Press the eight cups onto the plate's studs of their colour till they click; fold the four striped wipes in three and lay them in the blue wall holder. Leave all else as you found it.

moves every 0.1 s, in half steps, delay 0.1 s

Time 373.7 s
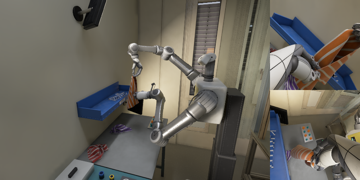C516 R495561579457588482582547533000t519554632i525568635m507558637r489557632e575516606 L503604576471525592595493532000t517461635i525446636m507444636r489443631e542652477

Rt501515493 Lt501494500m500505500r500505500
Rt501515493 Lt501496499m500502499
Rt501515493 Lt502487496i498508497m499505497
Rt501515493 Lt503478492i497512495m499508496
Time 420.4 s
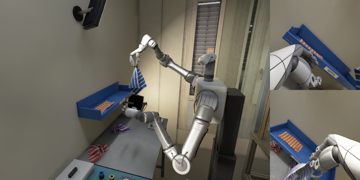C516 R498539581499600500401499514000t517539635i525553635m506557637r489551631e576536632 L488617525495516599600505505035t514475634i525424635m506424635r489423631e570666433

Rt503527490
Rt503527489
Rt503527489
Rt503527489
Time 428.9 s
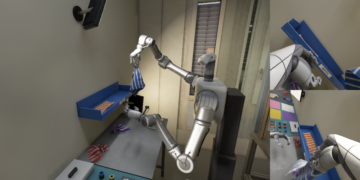C516 R502541581510599508412513455000t517539635i525553635m506557637r489551631e574540632 L492619532495499600600503505035t514475634i525424635m506424635r489423631e580673443

R509502497502468493500t503527490 L510504511508502499500
R508502499503470495500t503527490 L510504511508500499500
R508502499503470495500t503527489e492498488 L510504511508500499500
R510502499502468493500t503527489e496490487 L511504513508500499500
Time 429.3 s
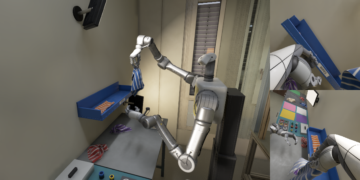C516 R503542581512599512425517436000t517539635i525553635m506557637r489551631e572541631 L494620535495493600600503505035t514475634i525424635m506424635r489423631e583675446

R510502499504468494500t503527489e500484487 L510504511508500499500
R509502497505470496500t503527490e497486486 L510504511508500499500
R511502496505470496500t503527490e497488486 L510504511508500499500
R509502497505468496500t503527490e498484488 L508504512508500499500e506502504
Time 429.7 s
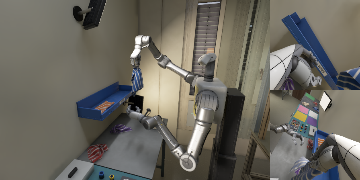C516 R504543581512598518441522422000t517539635i525553635m506557637r489551631e572538629 L496621537495488599600502505035t514475634i525424635m506424635r489423631e587677450

R510502499506468498500t503527490e498486488 L508504512506500500500e503500497
R510502499506470500500t503527489e498488488 L510504511506500500500e504500499
R511502496506470500500t503527489e500488487 L510504511508500499500e509504508
R512500498506468498500t503527489e497488486 L510504511509502501500e511504513
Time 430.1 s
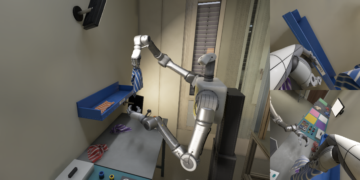C516 R506544581508597525461526412000t517539635i525553635m506557637r489551631e572535627 L497622540495483598600501505035t514475634i525424635m506424635r489423631e589677451

R512502498504468499500t503527490e497490486 L510504511509500501500e512504517
R510502499504468499500t503527490e499486485 L510504511508500499500e512504517
R510502499506470500500t503527490e501482485 L510504511508500499500
R512502498506470498500t503527489e501480485 L510504511508500499500
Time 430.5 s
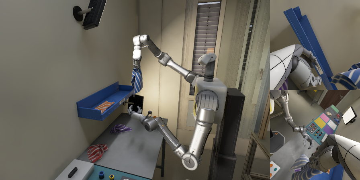C516 R507544581503596529482529406000t517539635i525553635m506557637r489551631e573532625 L499623542496477597600501505035t514475634i525424635m506424635r489423631e592678454

R511502496506468498500t503527489e497488484 L510504511508500499500
R512502498506468498500t503527489e495490485 L511504513508500499500
R510502499506468498500t503527490e499488484 L511504513508502499500
R510502499506468498500t503527490e501482483 L510504511508502499500
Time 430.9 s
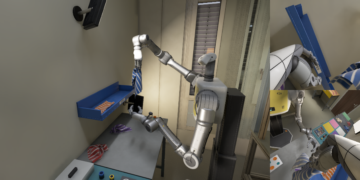C516 R509545581497594533504533406000t517539635i525553635m506557637r489551631e574529623 L500624545496471596600501505035t514475634i525424635m506424635r489423631e595679458

R510502499506472498500t503527490e503482484 L509504509508500499500
R509502497506474500500t503527490e499488485 L507504508506500500500
R509500497504480499500t503527489 L507502508504500501500
R508500497502486499500t503527489 L506500506504500501500
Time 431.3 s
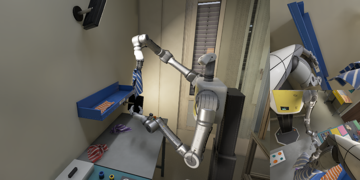C516 R510546581490593536523537410000t517539636i525553635m506557637r489551631e575525620 L502625547496466594600500504035t514475634i525424635m506424635r489423631e598679460

R504500501502492499500t503527489 L505500503
R504500501t503527490
Rt503527490
Rt503527490
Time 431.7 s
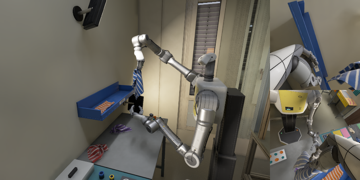C516 R510546581489593536528538412000t517539635i525553635m506557637r489551631e574526620 L502625548496464593600500504035t514475634i525424635m506424635r489423631e598679461

Rt503527489
Rt503527489
Rt503527489
R501498497t503527490
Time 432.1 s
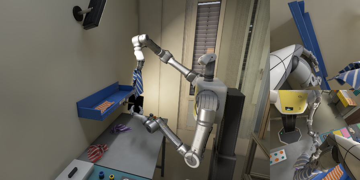C516 R510546581489593536528538412000t517539635i525553635m506557637r489551631e574526620 L502625547496464593600500504035t514475634i525424635m506424635r489423631e598679461

Rt503527490
Rt503527490
Rt503527489
Rt503527489
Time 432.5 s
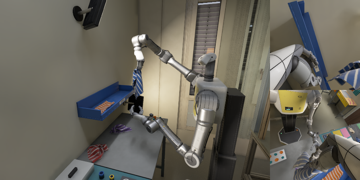C516 R510546580489593536528538412000t517539636i525553635m506557637r489551631e574526619 L502625547496464593600500504035t514475634i525424635m506424635r489423631e598679461

Rt503527489
R504500499t503527490
Rt503527490
Rt503527490
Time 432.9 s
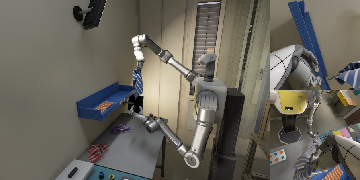C516 R510546580489593536528538412000t517539635i525553635m506557637r489551631e574526620 L502625547496464593600500504035t514475634i525424635m506424635r489423631e598679461

Rt503527489
Rt503527489
Rt503527489
Rt503527490
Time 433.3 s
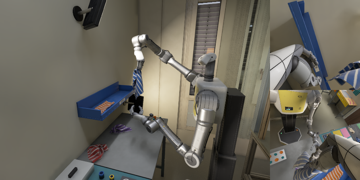C516 R510546580489593536528538412000t517539635i525553635m506557637r489551631e574526620 L502625547496464593600500504035t514475634i525424635m506424635r489423631e598679461

Rt503527490
Rt503527490
Rt503527489
Rt503527489
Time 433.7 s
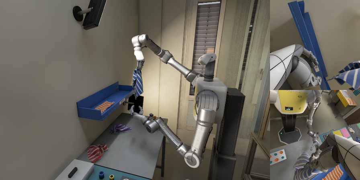C516 R510546580489593536528538412000t517539636i525553635m506557637r489551631e574526620 L502625547496464593600500504035t514475634i525424635m506424635r489423631e598679461

Rt503527489
Rt503527490
Rt503527490
Rt503527490
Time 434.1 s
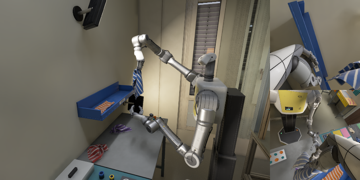C516 R510546580489593536528538412000t517539635i525553635m506557637r489551631e574526620 L502625547496464593600500504035t514475634i525424635m506424635r489423631e598679461

Rt503527489
Rt503527489
Rt503527489
Rt503527490
Rt503527490
Rt503527490
Rt503527489
Rt503527489
Rt503527489
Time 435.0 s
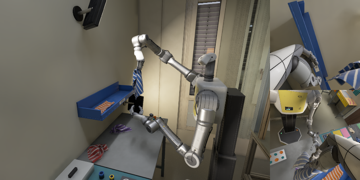C516 R510546580489593536528538412000t517539635i525553635m506557637r489551631e574526620 L502625547496464593600500504035t514475634i525424635m506424635r489423631e598679461

Rt503527490
Rt503527490
Rt503527490
Rt503527489
Rt503527489
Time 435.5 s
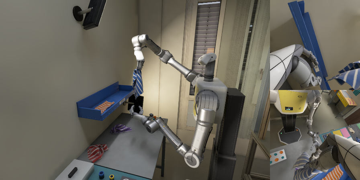C516 R510546580489593536528538412000t517539635i525553635m506557637r489551631e574526620 L502625547496464593600500504035t514475634i525424635m506424635r489423631e598679461

Rt503527489
Rt503527490
Rt503527490
Rt503527490
Rt503527489
Rt503527489
Rt503527489
Rt503527490
Rt503527490
Rt503527489
Rt503527489
Rt503527489
Rt503527490
Rt503527490
Rt503527490
Rt503527489
Rt503527489
Rt503527489
Rt503527490
Rt503527490
Rt503527489
Rt503527489
Rt503527489
Rt503527490
Rt503527490
Rt503527490
Rt503527489
Rt503527489
Rt503527489
Rt503527490
Rt503527490
Rt503527489
Rt503527489
Rt503527489
Rt503527490
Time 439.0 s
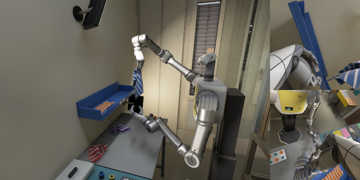C516 R510546580489593536528538412000t517539635i525553635m506557637r489551631e574526620 L502625547496464593600500504035t514475634i525424635m506424635r489423631e598679461

Rt503527490
Rt503527490
Rt503527489
Rt503527489
Rt503527489
Rt503527490
Rt503527490
Rt503527489
Rt503527489
Rt503527489
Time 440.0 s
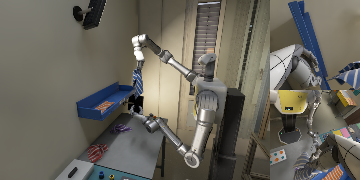C516 R510546580489593536528538412000t517539635i525553635m506557637r489551631e574526620 L502625547496464593600500504035t514475634i525424635m506424635r489423631e598679461

Rt503527490
Rt503527490
Rt503527489
Rt503527489
Rt503527489
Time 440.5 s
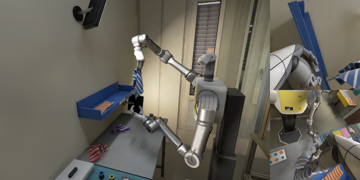C516 R510546580489593536528538412000t517539635i525553635m506557637r489551631e574526620 L502625547496464593600500504035t514475634i525424635m506424635r489423631e598679461

Rt503527490
Rt503527490
Rt503527490
Rt503527489
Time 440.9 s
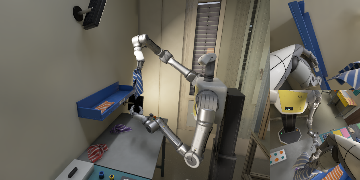C516 R510546580489593536528538412000t517539635i525553635m506557637r489551631e574526620 L502625547496464593600500504035t514475634i525424635m506424635r489423631e598679461

Rt503527489
Rt503527489
Rt503527490
Rt503527490
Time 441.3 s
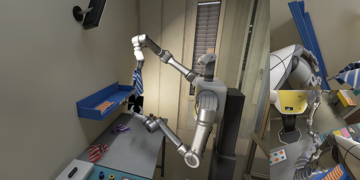C516 R510546580489593536528538412000t517539635i525553635m506557637r489551631e574526620 L502625547496464593600500504035t514475634i525424635m506424635r489423631e598679461

Rt503527489
Rt503527489
Rt503527489
Rt503527490
Rt503527490
Rt503527489
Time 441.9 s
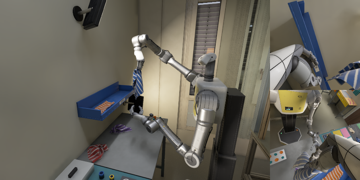C516 R510546580489593536528538412000t517539635i525553635m506557637r489551631e574526620 L502625547496464593600500504035t514475634i525424635m506424635r489423631e598679461

Rt503527489
Rt503527489
Rt503527490
Rt503527490
Rt503527489
Rt503527489
Rt503527489
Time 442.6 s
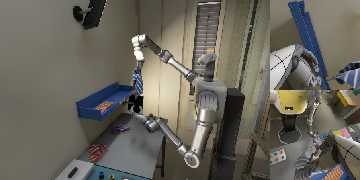C516 R510546580489593536528538412000t517539635i525553635m506557637r489551631e574526620 L502625547496464593600500504035t514475634i525424635m506424635r489423631e598679461

Rt503527490
Rt503527490
Rt503527489
Rt503527489
Rt503527489
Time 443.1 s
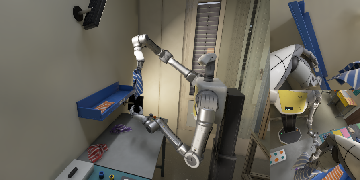C516 R510546580489593536528538412000t517539635i525553635m506557637r489551631e574526620 L502625547496464593600500504035t514475634i525424635m506424635r489423631e598679461

Rt503527490
Rt503527490
Rt503527489
Rt503527489
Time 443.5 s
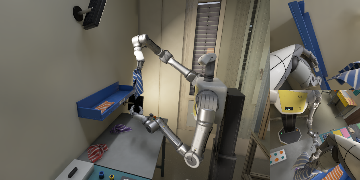C516 R510546580489593536528538412000t517539635i525553635m506557637r489551631e574526620 L502625547496464593600500504035t514475634i525424635m506424635r489423631e598679461

Rt503527489
Rt503527490
Rt503527490
Rt503527489
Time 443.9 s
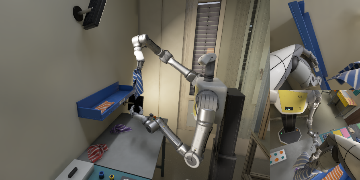C516 R510546580489593536528538412000t517539635i525553635m506557637r489551631e574526620 L502625547496464593600500504035t514475634i525424635m506424635r489423631e598679461

Rt503527489
Rt503527489
Rt503527490
Rt503527490
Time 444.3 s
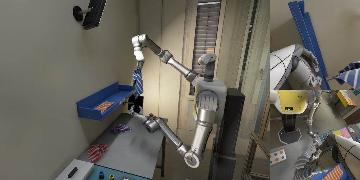C516 R510546580489593536528538412000t517539635i525553635m506557637r489551631e574526620 L502625547496464593600500504035t514475634i525424635m506424635r489423631e598679461

Rt503527489
Rt503527489
Rt503527489
Rt503527490
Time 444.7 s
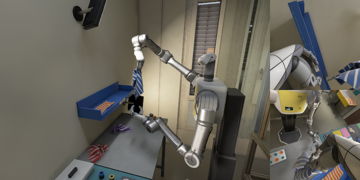C516 R510546580489593536528538412000t517539635i525553635m506557637r489551631e574526620 L502625547496464593600500504035t514475634i525424635m506424635r489423631e598679461

Rt503527490
Rt503527489
Rt503527489
Rt503527489
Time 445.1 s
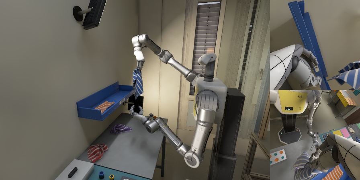C516 R510546580489593536528538412000t517539635i525553635m506557637r489551631e574526620 L502625547496464593600500504035t514475634i525424635m506424635r489423631e598679461

Rt503527489
Rt503527490
Rt503527490
Rt503527489
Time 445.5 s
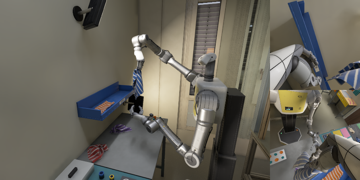C516 R510546580489593536528538412000t517539635i525553635m506557637r489551631e574526620 L502625547496464593600500504035t514475634i525424635m506424635r489423631e598679461

Rt503527489
Rt503527489
Rt503527489
Rt503527490
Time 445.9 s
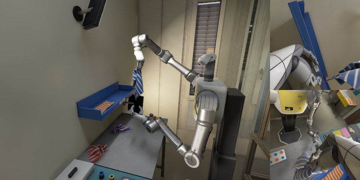C516 R510546580489593536528538412000t517539635i525553635m506557637r489551631e574526620 L502625547496464593600500504035t514475634i525424635m506424635r489423631e598679461

Rt503527490
Rt503527489
Rt503527489
Rt503527489
Rt503527489
Rt503527490
Rt503527490
Rt503527489
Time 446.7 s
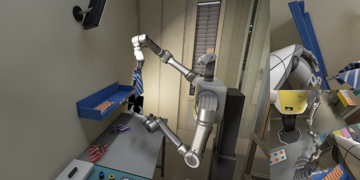C516 R510546580489593536528538412000t517539635i525553635m506557637r489551631e574526620 L502625547496464593600500504035t514475634i525424635m506424635r489423631e598679461

Rt503527489
Rt503527489
Rt503527489
Rt503527490
Rt503527490
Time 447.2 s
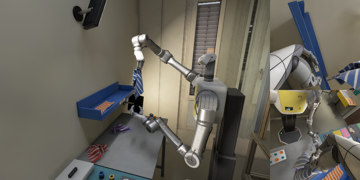C516 R510546580489593536528538412000t517539635i525553635m506557637r489551631e574526620 L502625547496464593600500504035t514475634i525424635m506424635r489423631e598679461

Rt503527489
Rt503527489
Rt503527489
Rt503527489
Rt503527490
Rt503527490
Rt503527489
Rt503527489
Rt503527489
Rt503527489
Rt503527490
Rt503527490
Rt503527489
Rt503527489
Rt503527489
Rt503527489
Rt503527489
Rt503527490
Rt503527490
Rt503527489 L502496506
Rt503527489 L502492518
Rt503527489 L501484534
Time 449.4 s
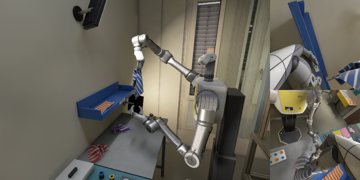C516 R510546580489593536528538412000t517539635i525553635m506557637r489551631e574526620 L502625548496464593600500504035t514475634i525424635m506424635r489423631e598679461

Rt503527489 L499478547
Rt503527490 L500474557
Rt503527490 L501474559e482492559
Rt503527489 L500474557e476490548
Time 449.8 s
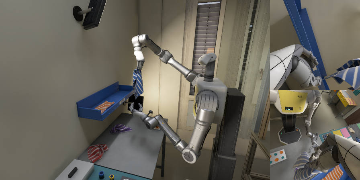C516 R510546580489593536528538412000t517539635i525553635m506557637r489551631e574526620 L501621557496464593600500504035t514475634i525424635m506424635r489423631e597679472

Rt503527489 L500476551e476490542
Rt503527489 L500478544e479490539
Rt503527489 L500482538e481490532
Rt503527489 L501486534e484490527
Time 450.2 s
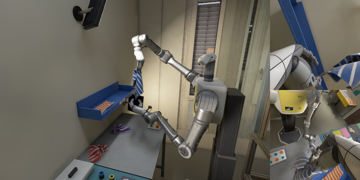C516 R510546581489593536528538412000t517539635i525552635m506557637r489551631e574526620 L501617568496464593600500504035t514475634i525424635m506424635r489423631e593677481

Rt503527490 L503486528e487492525
Rt503527490 L502488525e488494521
Rt503527489 L501490516e488494515
Rt503527489 L501494510e490496508
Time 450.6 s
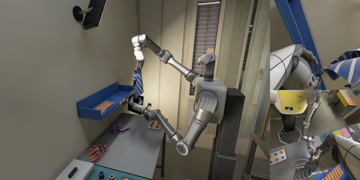C516 R510546581489593536528538412000t516539635i525553635m506557637r489551631e574526620 L501614575496465593600500504035t514475634i525424635m506424635r489423631e591675485

Rt503527489
Rt503527489
Rt503527489
Rt503527490
